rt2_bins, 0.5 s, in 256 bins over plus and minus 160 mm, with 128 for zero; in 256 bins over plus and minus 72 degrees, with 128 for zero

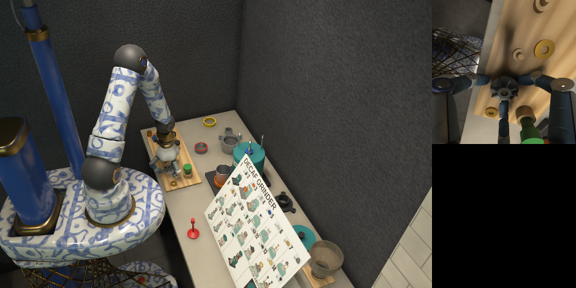R 231 304 815, 0 0 -100, 99 12 0, 56, tips 0 -36 137, 31 18 137, -31 18 137. Base. Camera 330 -799 1957, 6 74 -67, 100 -6 2

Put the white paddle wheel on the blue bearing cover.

0 128 128 128 128 128 128 181 128 132 124 122 124 124 135 124 124 128 128 128
